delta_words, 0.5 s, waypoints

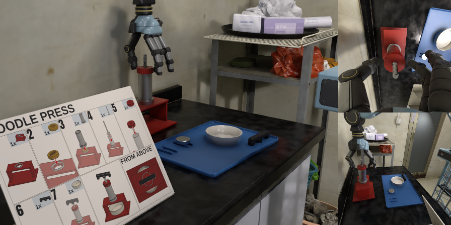R -81 302 1528, 2 100 -2, 80 -3 -59, 77, tips 0 -52 176, 30 88 179, 0 48 179, -30 85 179. Camera 537, 0 30 95, 100 -1 0

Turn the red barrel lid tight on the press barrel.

R right 0 tipaway 0 close 8t500506499i500492502m500499499r500493500
